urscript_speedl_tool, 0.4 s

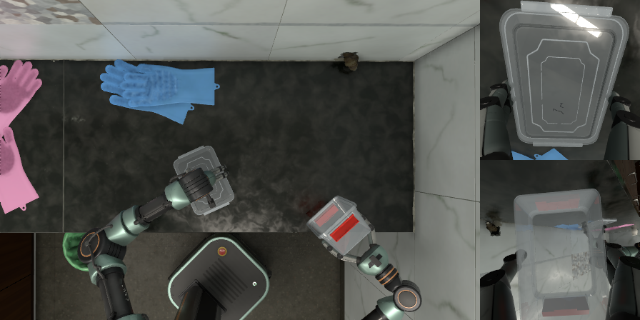R 316 1025 -201, -63 37 69, -74 0 -67, 109, tips 0 -61 147, 12 63 147, -12 66 148. L -104 1148 -61, 0 100 0, -91 0 -42, 126, tips 0 80 142, 12 -76 145, -12 -76 145. Camera 1198, 1 100 0, 100 -1 0

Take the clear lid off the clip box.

speedl(in_tool([0.000, -0.001, 0.001, 0.00, 0.00, 0.00]), a=5) # right
rq_move(66) # right
set_thumb([0.000, 0.000, 0.000]) # right
set_index([0.000, 0.000, 0.000]) # right
set_middle([0.000, 0.000, 0.000]) # right
speedl(in_tool([-0.002, 0.001, 0.073, 0.00, 0.00, 0.00]), a=5) # left
rq_move(4) # left
set_thumb([0.000, 0.000, 0.000]) # left
set_index([0.000, 0.000, 0.000]) # left
set_middle([0.000, -0.003, 0.001]) # left
